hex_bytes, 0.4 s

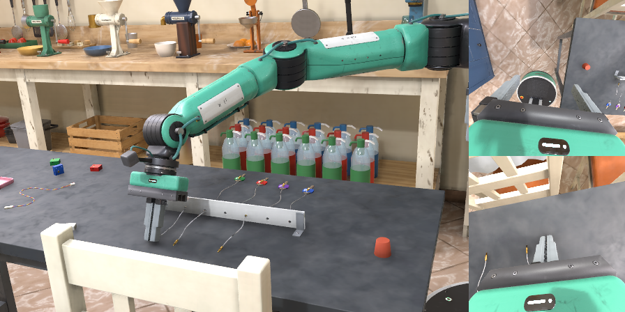R -192 489 960, -17 91 -39, -91 0 41, 3. L 405 264 775, 0 100 0, -86 0 52, 110. Camera 506, -2 33 94, 100 6 0

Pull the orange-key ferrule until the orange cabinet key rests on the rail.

8027FE8018008007FFFFF8017FF8008008007FF000
